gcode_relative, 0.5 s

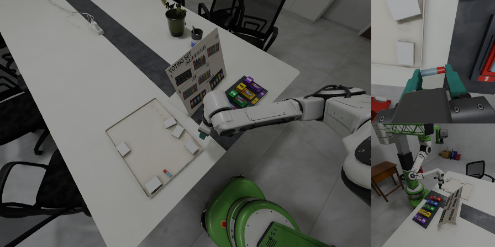R 583 -58 100, -1 4 -100, 28 -96 -4, 49. Base. Head -42 65. Camera 487 154 657, 31 -28 -91, -67 -74 0

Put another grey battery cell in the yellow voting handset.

G91 G1 X5.7 Y-138.9 Z-0.1 A1.3 B0.2 C-40.8 S37.3
